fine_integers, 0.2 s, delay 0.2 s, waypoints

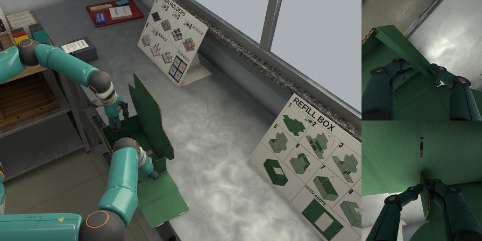R 594 -145 40, 39 16 -91, -2 99 17, 0, tips 0 -4 143, 12 11 147, -12 9 147. L 596 85 74, 24 2 -97, 70 69 19, 33, tips 0 25 145, 12 -28 146, -12 -23 146. Base. Camera 333 -738 948, 37 59 -72, 84 -54 0
59367,-14481,4019,179,27269,2349,0,0,-405,14347,1152,1054,14685,-1152,908,14679,59636,8476,7403,11437,26867,1750,3301,0,2478,14536,1151,-2751,14635,-1151,-2314,14631,0,0,0

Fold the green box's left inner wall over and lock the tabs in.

59276,-14662,3200,198,27406,2275,0,0,1003,13636,1152,-457,13978,-1151,-721,13960,59636,8476,7603,13679,26247,3361,4949,0,3298,14524,1152,-3808,14628,-1152,-3210,14637,-2,-28,-2
